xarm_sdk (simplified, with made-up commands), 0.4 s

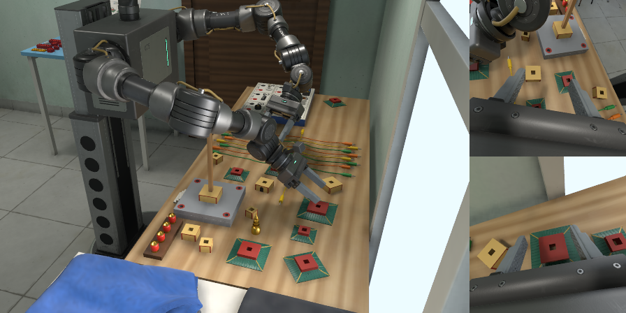R 713 -216 72, 82 -8 -56, -10 -99 0, 71. L 541 -71 160, -31 -68 -67, -91 41 0, 72. Base. Camera 744 -1225 762, -23 83 -51, 96 27 1
right.set_servo_cartesian([713.5, -216.0, 71.8, -179.6, -55.9, -6.1])
right.set_gripper_position(549)
left.set_servo_cartesian([541.2, -70.9, 159.6, -179.8, -48.2, -114.5])
left.set_gripper_position(554)
base.move(0.0, 0.0, 0.0)

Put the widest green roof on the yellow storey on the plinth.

right.set_servo_cartesian([714.8, -216.6, 32.7, -180.4, -56.1, -5.4])
left.set_servo_cartesian([541.2, -70.9, 159.5, -179.9, -48.2, -114.5])
